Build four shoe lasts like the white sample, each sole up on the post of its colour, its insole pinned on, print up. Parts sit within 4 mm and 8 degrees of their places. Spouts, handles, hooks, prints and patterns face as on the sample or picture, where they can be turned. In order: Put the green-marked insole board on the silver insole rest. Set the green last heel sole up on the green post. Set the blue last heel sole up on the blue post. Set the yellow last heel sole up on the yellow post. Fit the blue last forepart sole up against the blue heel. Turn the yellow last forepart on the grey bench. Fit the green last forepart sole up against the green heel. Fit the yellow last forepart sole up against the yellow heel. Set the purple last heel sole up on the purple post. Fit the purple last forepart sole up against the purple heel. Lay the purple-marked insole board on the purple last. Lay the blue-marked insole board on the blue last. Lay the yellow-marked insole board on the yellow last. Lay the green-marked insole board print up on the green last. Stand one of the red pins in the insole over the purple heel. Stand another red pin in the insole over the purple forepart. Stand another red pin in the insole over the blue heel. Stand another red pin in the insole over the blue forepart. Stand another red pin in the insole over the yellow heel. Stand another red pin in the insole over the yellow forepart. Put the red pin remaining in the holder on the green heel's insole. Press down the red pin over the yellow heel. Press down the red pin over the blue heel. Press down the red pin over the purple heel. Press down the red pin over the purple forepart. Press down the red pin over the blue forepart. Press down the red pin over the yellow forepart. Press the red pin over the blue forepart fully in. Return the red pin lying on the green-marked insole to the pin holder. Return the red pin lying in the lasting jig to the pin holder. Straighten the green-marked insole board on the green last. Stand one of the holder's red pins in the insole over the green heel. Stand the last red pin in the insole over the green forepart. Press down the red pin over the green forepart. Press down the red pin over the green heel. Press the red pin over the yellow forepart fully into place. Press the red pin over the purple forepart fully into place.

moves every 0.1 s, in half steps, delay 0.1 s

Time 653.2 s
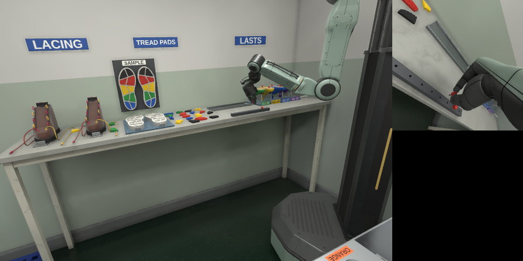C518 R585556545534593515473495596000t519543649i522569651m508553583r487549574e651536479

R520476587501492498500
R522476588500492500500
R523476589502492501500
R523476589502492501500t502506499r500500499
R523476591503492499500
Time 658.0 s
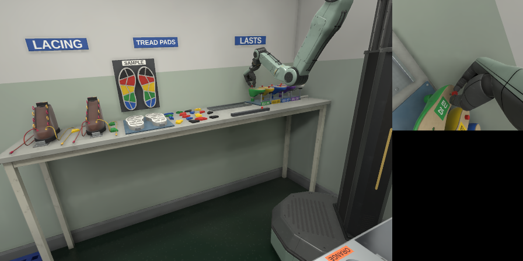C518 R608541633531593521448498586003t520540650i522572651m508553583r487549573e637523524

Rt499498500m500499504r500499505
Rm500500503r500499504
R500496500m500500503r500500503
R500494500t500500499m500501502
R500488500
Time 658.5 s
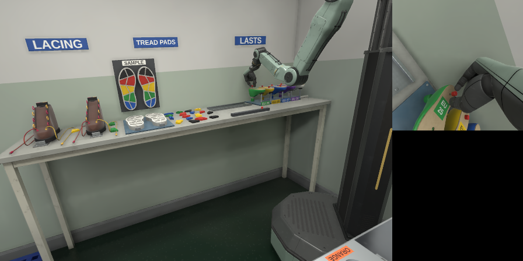C518 R608541633531593521448498586009t519536649i521576650m508552588r487548579e637523524

R499480497
R499474493m500500501
R498474483500502500500
R497486458500504500500
R495502427500506500500
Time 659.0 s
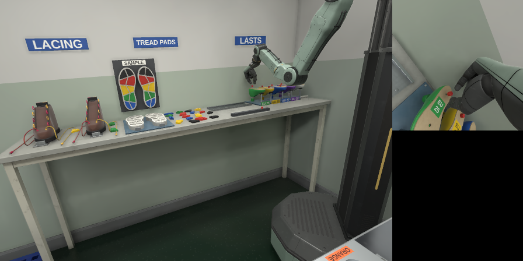C518 R607535630531593521449497586009t520536648i521576650m508552590r487548580e636522525

R493518401500510500500
R490526386500512500500
R491532380500512500500
R491534380500512500500
R491534380500512500500
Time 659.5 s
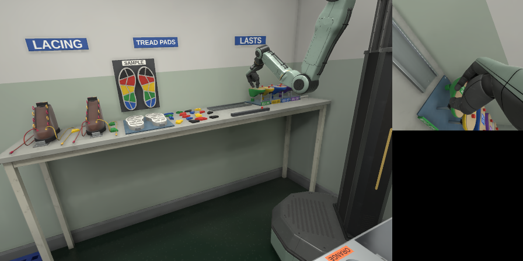C518 R605540604532593520456496590009t520536648i521576650m508552590r487548580e640531504

R491534380500512500500
R491536378498512499500
R491536380498512499500
R490534384500512500500
R491534387498512499500
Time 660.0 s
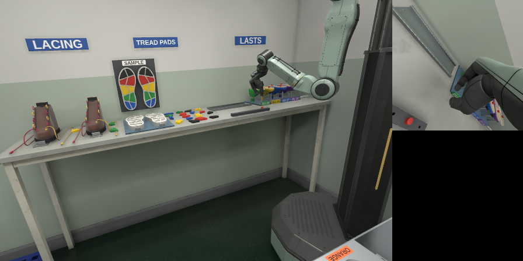C518 R602550568534592517468494594009t519536648i521576650m508552590r487548580e651536481

R493532410498510499500
R496532439
R497534467497504501500
R498534487
R499524497
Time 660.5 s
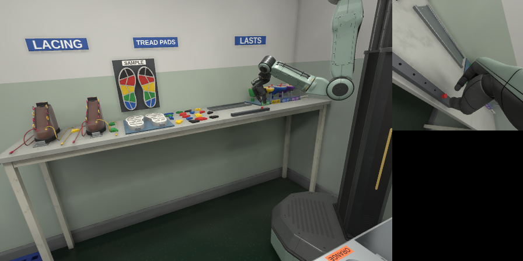C518 R601559550535593515474494596009t519536648i521576650m508552590r487548580e662535473

R500510500
hold
hold
R500508500
R500516500
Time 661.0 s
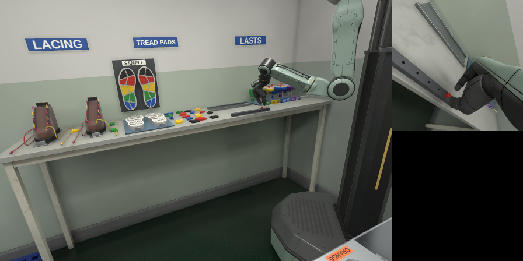C518 R601561550535593514474495596009t519536648i521576650m508552590r487548580e663535472

R500522500
R500522500
R500516500t500504500i500496500
R500508500
Ri501496500
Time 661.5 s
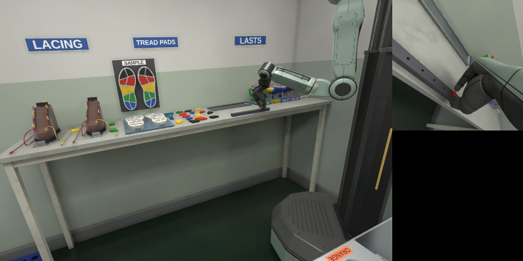C518 R601566550535593514474495596008t520537648i521575650m508552590r487548580e664535472

Rt500503500i501496500
Rt500503500i501496500
Rt500503500i500496500
Rt500499500i499500500
Rt500502499i500497499m500500498r500500498
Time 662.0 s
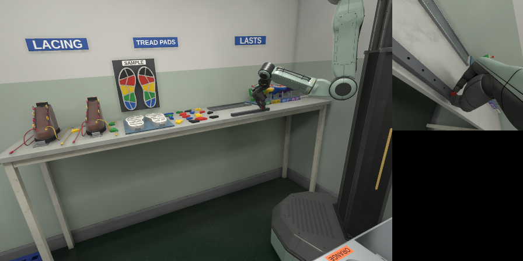C518 R601566550535593514474495596001t520541649i522570650m508552590r487548580e665535472

Rm500500496r500500497
Rt500504499i500496499r500500496
Rm500500496r500500497
Rm500500497r500501497
Rm500500497
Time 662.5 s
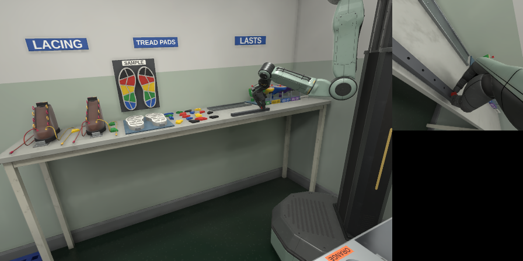C518 R601566550535593514474495596000t520541648i522569650m508553585r487549575e665535472

hold
R500498500
R500490500
R500482500
R500474500
R500468500
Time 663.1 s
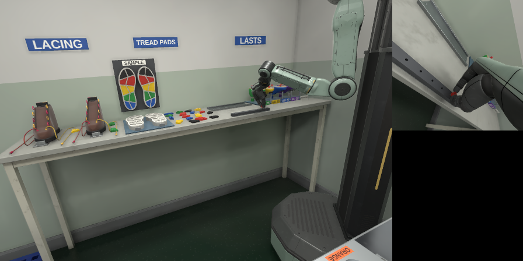C518 R601564550535593514474495596000t519541648i522569650m508553583r487549574e664535472

R500462504
R502456513
R509460539500498500500
R515466566501496498500
R519466584501494498500
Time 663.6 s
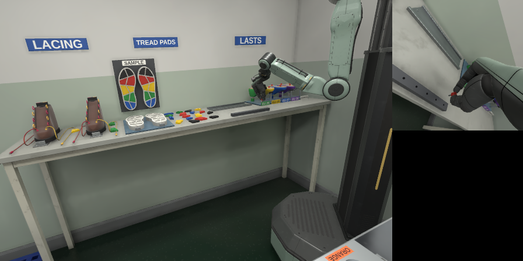C518 R602554554534593515473495596000t519541648i522569650m508553583r487549574e660536474

R520464592500494500500
R522464593500494500500
R523464591503494499500
R522464593503494499500
R522464593500494500500
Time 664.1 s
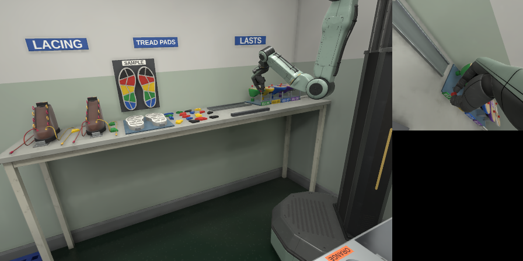C518 R608543581534593516467495594000t519541648i522569650m508553583r487549574e648535485

R522464593500494500500
R522464593502494501500
R523466591502494501500
R521474585503494499500
R515490566
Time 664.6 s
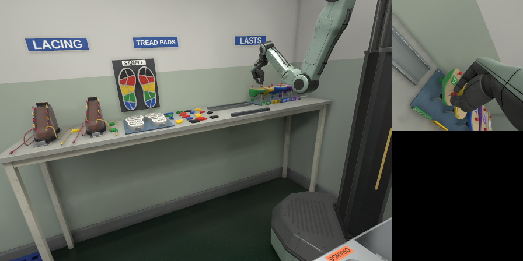C518 R614535604533593517463496593000t519541648i522569650m508553583r487549574e641531505

R510506546502498501500
R504520522
R500526504
R499520497
hold
